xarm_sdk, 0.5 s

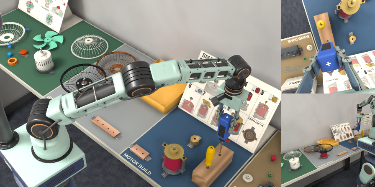R 586 -340 261, -2 0 -100, -13 99 1, 41. Base. Camera -315 -905 1418, 46 55 -70, 76 -65 -1
arm.set_servo_cartesian([586.0, -339.6, 260.7, 179.7, -0.9, -172.6])
arm.set_gripper_position(252)
base.move(0.0, 0.0, 0.0)

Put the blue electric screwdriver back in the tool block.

arm.set_servo_cartesian([586.0, -340.1, 224.4, 179.7, -0.7, -172.6])
arm.set_gripper_position(195)
base.move(0.0, 0.2, 0.0)
